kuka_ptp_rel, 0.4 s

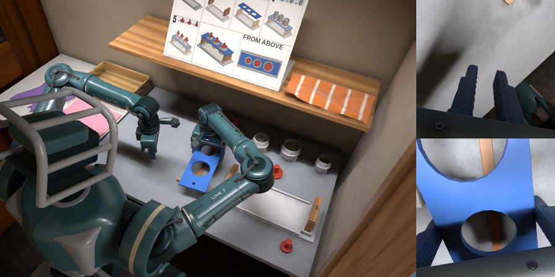R joints 102 33 -104 90 101 -83 48, 499 -145 65, -1 0 -100, -13 99 0, 99. L joints 111 17 -95 107 -70 85 24, 361 1 135, 0 0 -100, -90 -43 0, 20. Torso joints 298. Base. Camera -222 -481 1012, 62 29 -73, 45 -89 3

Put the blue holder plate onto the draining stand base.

R: PTP_REL {A1 6.42, A2 6.88, A3 2.53, A4 7.66, A5 3.63, A6 -5.67, A7 -14.24}
R: GRIP(89.5)
L: PTP_REL {A1 -0.02, A2 0.01, A3 -0.03, A4 0.05, A5 -0.04, A6 -0.04, A7 0.03}
